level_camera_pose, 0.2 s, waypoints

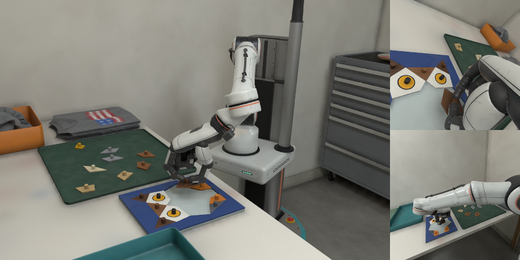R -20 527 982, -6 100 1, -97 -6 24, 0, tips 24 51 154, 26 80 157, 9 63 91, -14 60 81, -31 58 74. Base. Camera 575, 0 35 94, 100 -1 0
R495632496494600501403494524000t500500500i500500500m500500500r500500500l500500500 B500500500

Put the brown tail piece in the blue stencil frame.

R506634496495600502404495528000t501504499i500497499m500499501l501499501
